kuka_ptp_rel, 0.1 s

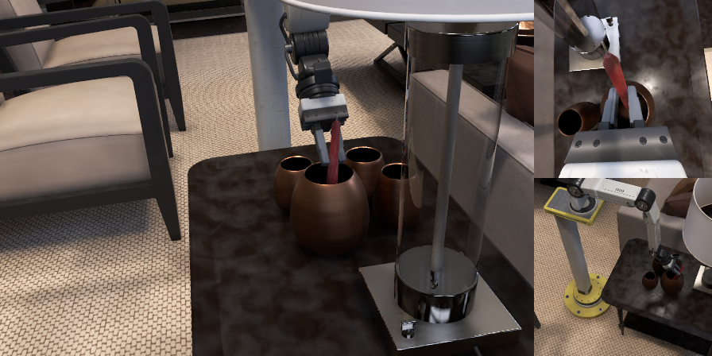R joints -1 82 93 -1 -39 0, 616 8 699, 70 2 -72, 3 -100 0, 14. Camera 1315 -165 1069, -87 9 -49, 14 99 -8

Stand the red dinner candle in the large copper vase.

GRIP(44.6)
